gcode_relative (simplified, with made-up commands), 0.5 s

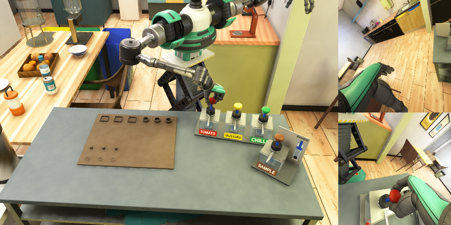R 402 -247 173, 0 0 -100, 7 100 0, 19, tips 16 29 123, 23 64 125, 8 62 124, -10 44 56, -22 42 51. L 381 400 464, 0 0 -100, -100 0 0, 96, tips 15 12 123, 21 -106 124, 4 -106 125, -13 -107 122, -28 -104 102. Base. Camera 1083 -1080 985, -59 49 -64, 65 76 -1

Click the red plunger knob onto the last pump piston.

T1 G91 G1 X0.5 Y0.1 Z4.0 A-0.2 B0.1 C0.0 S40.4
T1 M100 (thumb) -1.2 -15.2 1.2
T1 M100 (index) -0.5 15.6 0.7
T1 M100 (middle) -1.0 16.7 1.5
T1 M100 (ring) 0.1 -1.6 4.1
T1 M100 (little) 0.2 -2.1 1.9
